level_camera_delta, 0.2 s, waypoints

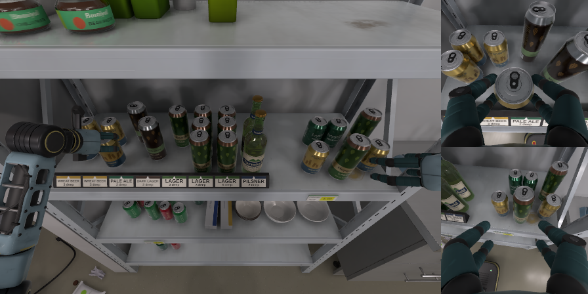R 402 348 282, -10 71 70, 99 0 14, 75, tips 19 -46 131, 19 46 131, -19 46 131, -19 -45 131. L -363 420 435, 0 72 70, 100 0 0, 52, tips 18 33 130, 19 -34 131, -19 -35 131, -19 34 131. Base. Head 0 45. Camera 556, 0 71 70, 100 0 0

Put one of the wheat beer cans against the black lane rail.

R499499499i500499500m500500500r500500500 L444498487500498501485t500485497i500524494m500524494r500475494 B500500500 E500500
